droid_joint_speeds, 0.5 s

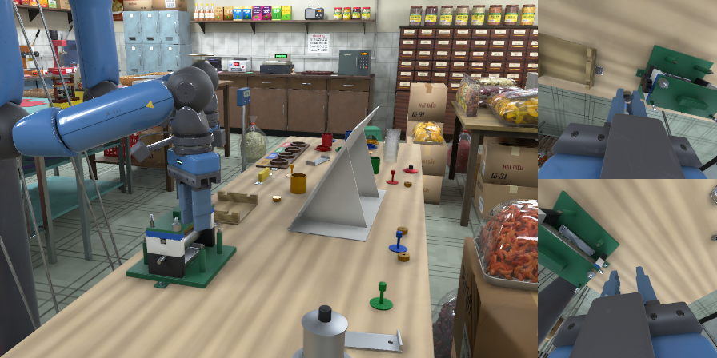R joints -2 -6 115 0 -109 -39, 390 -204 973, 0 1 -100, 66 -75 0, 32. L joints -28 -5 113 -1 -108 18, 362 66 970, 0 1 -100, -17 -98 -1, 14. Torso joints 829. Base. Camera 545 -972 1273, -3 96 -28, 100 4 1

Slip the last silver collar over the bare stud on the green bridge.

[0.45, 0.40, -0.68, 0.01, 0.27, -0.22, 0.66, -0.35, 0.04, 0.09, 0.00, -0.12, 0.35, 1.00, 0.000, 0.000, 0.000, 0.000]
